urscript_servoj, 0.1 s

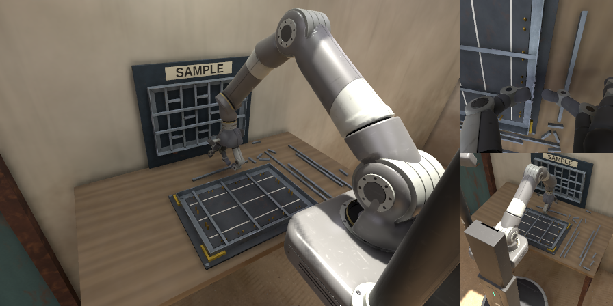R joints 1 50 6 88 -22 58 -13, 640 30 75, -13 -1 -99, 99 9 -13, 19, tips 0 -22 158, 30 124 157, 0 20 160, -30 125 157. Torso joints 808. Base. Camera -110 457 680, 74 -41 -53, -47 -88 3
servoj([0.0202, 0.8753, 0.1091, 1.5286, -0.3921, 1.0186, -0.2296])
rq_move(224)
set_thumb([0.000, -0.022, 0.158])
set_index([0.030, 0.124, 0.157])
set_middle([0.000, 0.020, 0.160])
set_ring([-0.030, 0.125, 0.157])
set_torso([0.808])
set_base([0.000, 0.000, 0.0000])

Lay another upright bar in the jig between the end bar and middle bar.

servoj([0.0220, 0.9027, 0.1108, 1.5153, -0.3506, 0.8185, -0.1563])
rq_move(225)
set_thumb([0.000, -0.023, 0.158])
set_middle([0.000, 0.019, 0.160])
set_ring([-0.030, 0.125, 0.156])
set_base([0.000, 0.000, 0.0002])
